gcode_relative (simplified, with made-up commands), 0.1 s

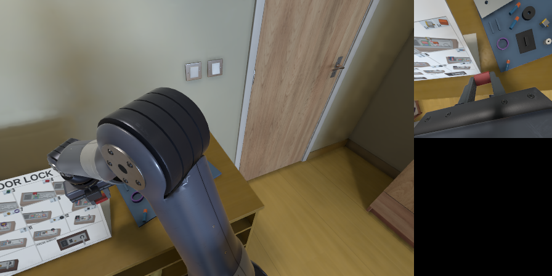R 491 187 201, 22 0 -98, -1 -100 0, 33. Base. Camera 11 105 734, 64 -43 -64, -55 -83 0

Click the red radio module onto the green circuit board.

G91 G1 X0.0 Y-0.4 Z-0.1 A0.0 B0.0 C0.0 S0.0
M100 (base) 2.6 16.8 0.0
